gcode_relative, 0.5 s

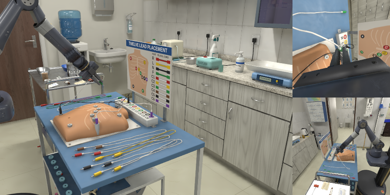R 645 39 177, 63 -2 -77, 77 13 62, 10. Base. Camera 103 -1300 563, 51 79 -32, 84 -55 -1

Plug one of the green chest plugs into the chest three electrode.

G91 G1 X-22.9 Y-36.1 Z16.1 A13.3 B1.1 C-15.8 S0.0
